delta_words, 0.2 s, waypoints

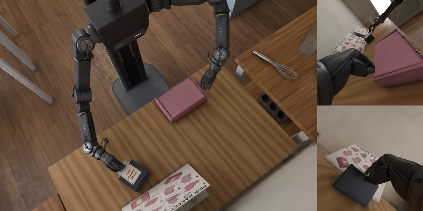R -305 1263 167, 71 53 -47, 44 -85 -29, 3, tips 13 30 105, 18 44 106, 3 45 106, -11 50 102, -23 49 92. L 141 1210 590, -15 97 -20, 58 25 77, 0, tips 12 -37 104, 18 -45 105, 3 -42 105, -11 -42 102, -23 -44 92. Base. Camera 2122, -8 93 37, 100 9 0

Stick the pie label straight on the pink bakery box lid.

R right 0 tipaway 0 close 3t502516493i498489495m500497498r500492500l500493500 L right 0 tipaway 0t500496499i500502499m500502499r500500500l500499500 B500500500
